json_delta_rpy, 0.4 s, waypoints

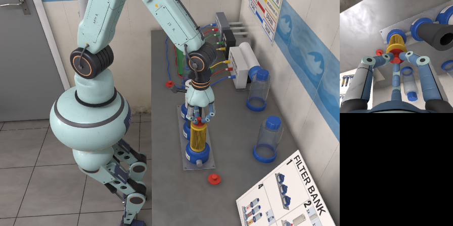R 356 -195 210, 0 1 -100, 76 65 0, 15, tips 0 -15 146, 14 8 147, -14 8 146. Base. Camera 248 -941 931, 1 74 -68, 100 -4 -3

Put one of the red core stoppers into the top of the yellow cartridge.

{"arm": {"position": {"x": 18.4, "y": -46.5, "z": 20.7}, "rotation": {"roll": -0.1, "pitch": -0.1, "yaw": -1.5}, "grip": 0.28, "thumb": {"thumb_x": 0.0, "thumb_y": -13.8, "thumb_z": 0.0}, "index": {"index_x": 10.9, "index_y": 6.0, "index_z": -0.1}, "middle": {"middle_x": -10.9, "middle_y": 6.0, "middle_z": -0.1}}, "base": {"forward": -0.1, "left": 0.2, "turn_left": 0.0}}
